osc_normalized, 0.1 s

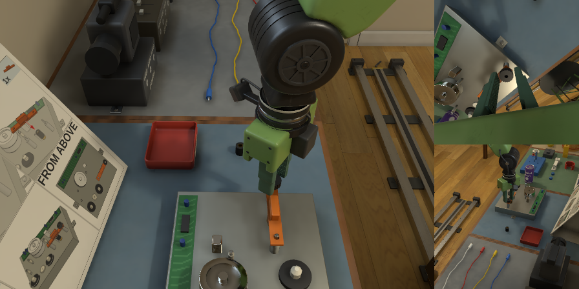R 784 97 80, 0 0 -100, -56 -83 0, 31. Base. Camera 851 473 540, 3 -70 -71, -100 -3 -1

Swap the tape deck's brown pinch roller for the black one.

[0.000, 0.001, 0.014, -0.002, 0.000, -0.167, 0.41, 0.000, 0.000, 0.000]
